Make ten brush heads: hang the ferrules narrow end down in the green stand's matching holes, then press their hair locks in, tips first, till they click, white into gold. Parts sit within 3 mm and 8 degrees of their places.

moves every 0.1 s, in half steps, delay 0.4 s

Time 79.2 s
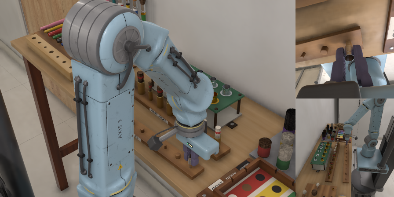C536 R517680437500600500563500422013e481570394

R501432529
R505428557
R506438579
R507454592
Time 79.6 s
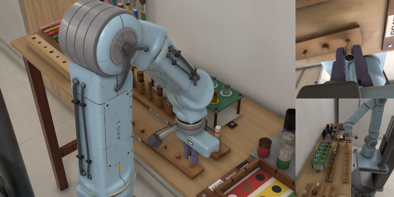C536 R517675437500600500563500422013e478570390

R506466604
R506476604
R506482606
R508486605
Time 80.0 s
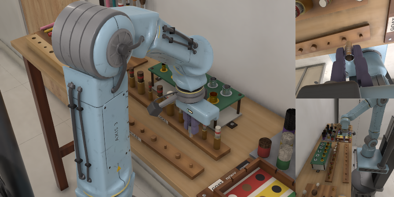C536 R518661455500600500563500423013e479570393

R508490607
R508496607
R506500606
R506502604
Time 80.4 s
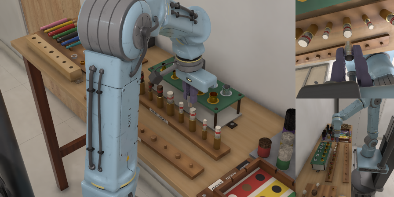C536 R518657475500600500563500423013e486572409

R508506605
R509514603
R507522594
R504526579
